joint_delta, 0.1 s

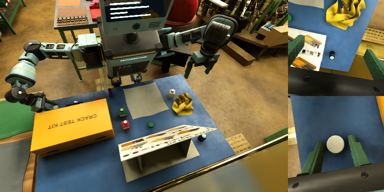R joints 121 116 -103 103 -60 88 -107, 236 -542 16, 0 57 -82, 100 0 0, 44. L joints 162 41 -100 90 123 -108 51, 470 240 339, 0 0 -100, 0 100 0, 110. Torso joints 375. Base. Camera 864 -199 812, -56 24 -80, 32 95 6

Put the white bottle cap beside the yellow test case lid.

R496503524506505517514500
